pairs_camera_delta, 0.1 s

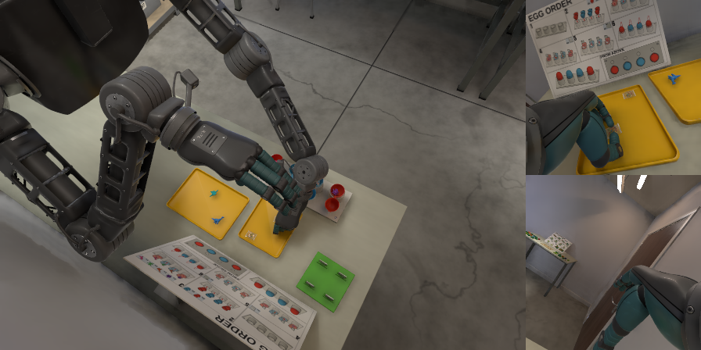R 3 18 523, 49 61 63, 70 16 -70, 96, tips 15 -12 123, 21 106 124, 4 106 125, -13 107 122. L 48 142 1043, -17 37 91, 32 -86 41, 5, tips 18 -32 106, 18 -60 108, 7 -44 68, -10 -41 60. Base. Camera 995, -7 -45 -89

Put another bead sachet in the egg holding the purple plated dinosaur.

R: position x=+0 y=+0 z=+0 thumb thumb_x=+0 thumb_y=+0 thumb_z=+0 | L: position x=+0 y=-1 z=-3 grip=-2 thumb thumb_x=+0 thumb_y=-1 thumb_z=-1 index index_x=+0 index_y=+3 index_z=-1 middle middle_x=+0 middle_y=+0 middle_z=-1 ring ring_x=+0 ring_y=-1 ring_z=+0 | base forward=+0 left=+0 turn_left=+0.0
